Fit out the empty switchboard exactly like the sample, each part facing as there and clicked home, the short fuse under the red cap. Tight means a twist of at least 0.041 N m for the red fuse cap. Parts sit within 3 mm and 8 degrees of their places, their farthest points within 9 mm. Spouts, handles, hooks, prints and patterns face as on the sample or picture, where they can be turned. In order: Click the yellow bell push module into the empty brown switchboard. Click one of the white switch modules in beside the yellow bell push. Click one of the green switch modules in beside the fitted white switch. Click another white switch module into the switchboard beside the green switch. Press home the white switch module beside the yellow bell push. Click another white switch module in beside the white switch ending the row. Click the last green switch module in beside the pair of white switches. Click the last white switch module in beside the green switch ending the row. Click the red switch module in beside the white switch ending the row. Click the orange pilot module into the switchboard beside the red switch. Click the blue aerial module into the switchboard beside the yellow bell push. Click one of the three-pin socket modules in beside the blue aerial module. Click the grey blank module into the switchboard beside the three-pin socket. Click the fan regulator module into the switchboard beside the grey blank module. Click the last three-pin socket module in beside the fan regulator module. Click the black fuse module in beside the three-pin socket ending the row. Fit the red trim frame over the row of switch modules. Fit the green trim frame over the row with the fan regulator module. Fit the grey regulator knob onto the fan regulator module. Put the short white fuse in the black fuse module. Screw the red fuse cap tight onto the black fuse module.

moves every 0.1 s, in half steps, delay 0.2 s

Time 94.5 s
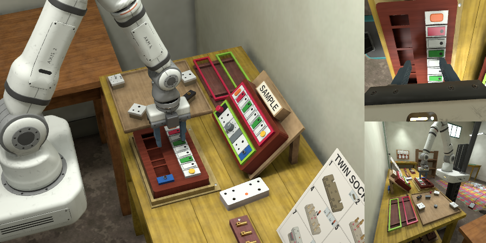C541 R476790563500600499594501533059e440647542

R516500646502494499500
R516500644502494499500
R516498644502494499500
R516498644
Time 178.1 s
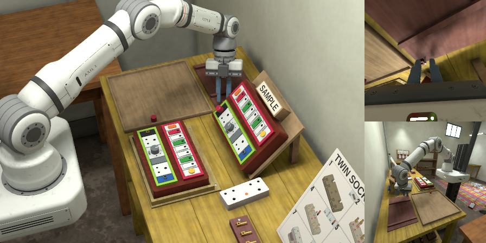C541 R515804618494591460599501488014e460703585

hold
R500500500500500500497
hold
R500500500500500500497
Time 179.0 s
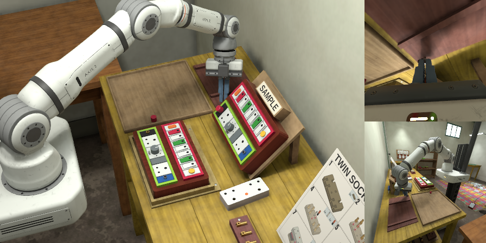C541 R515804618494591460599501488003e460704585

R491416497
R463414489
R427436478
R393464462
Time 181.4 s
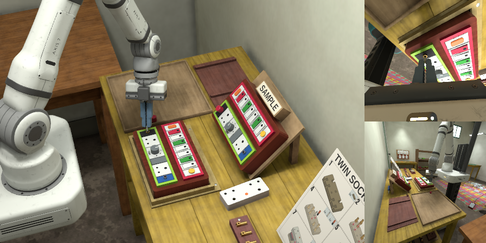C541 R458790576494591460599500487004e433654566

R500504500
R500506500
R500506500
hold
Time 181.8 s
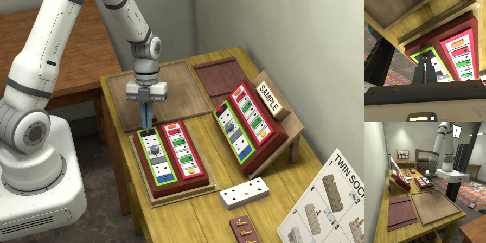C541 R459791576494591460599500487004e433655567

hold
hold
R500504500
R500510500
R500512500
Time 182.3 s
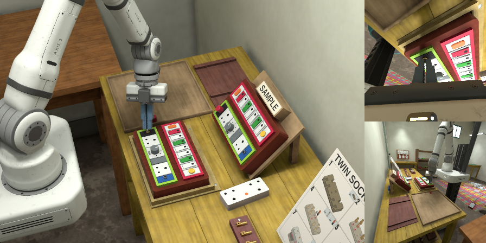C541 R459792576494591460599500487004e434655567

R500510500500500500511
hold
hold
hold
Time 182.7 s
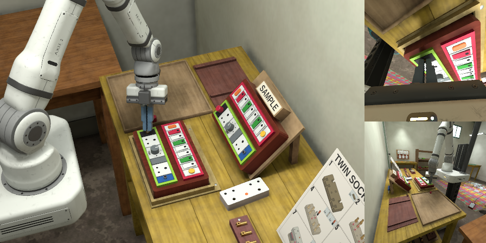C541 R458794576494591460599500487004e434656568

R499498498
R499488498
R500478500
R499472503500498500500
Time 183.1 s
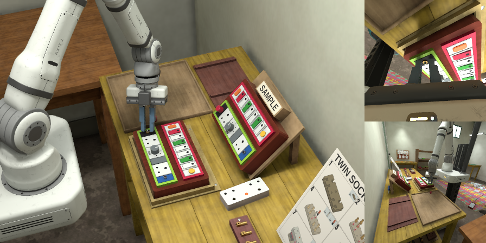C541 R458794576494591460599500487015e435657568

R499474509504492501518
R501482529513476500500
R504492549521460499500
R505498566528446501500
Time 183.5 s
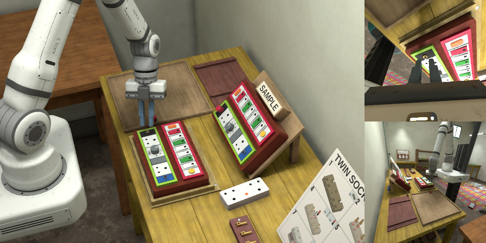C541 R459789578496592461600501490015e432654566

R505502574533440506500
R507510578535436510500
R507524578533438512500
R505544568527446512500
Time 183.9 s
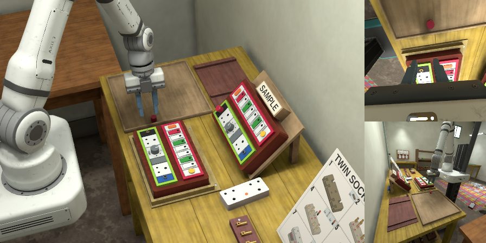C541 R460789591504598481596501527033e428651565

R505558553520456510500
R502552531513474506500
R501534515506488504500
R501514502
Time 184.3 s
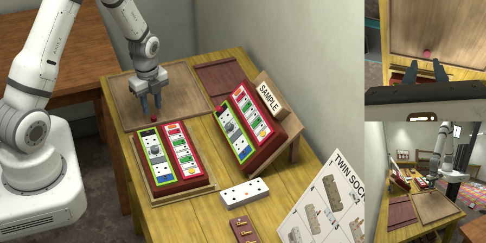C541 R461798603501600499581500559033e432655569

R499504498
hold
hold
hold
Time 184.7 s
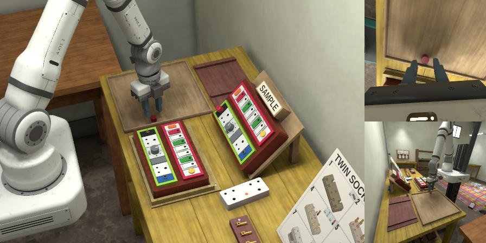C541 R461801604499600500579501561033e435658571

R500510500
R500520500
R502524499
R502520499
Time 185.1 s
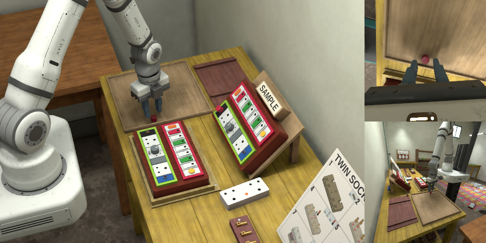C541 R461802604499600500579501561033e435659571

R500514500
R498508501500500500496
R500504500
hold
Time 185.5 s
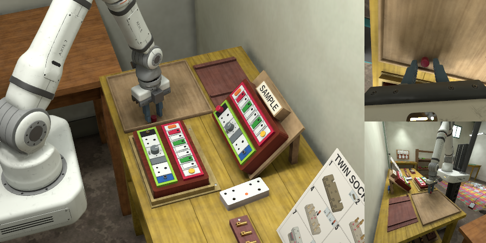C541 R461806604499600500579501561033e437662573

R500500500500500500496
hold
R500500500500500500496
hold
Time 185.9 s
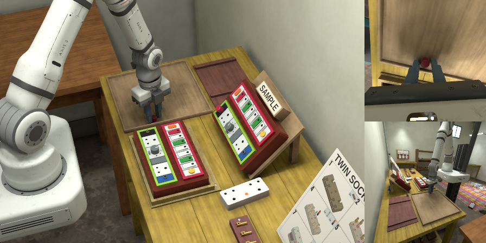C541 R461806604499600500579501561025e437662574

R500500500500500500496
hold
R500500500500500500496
hold
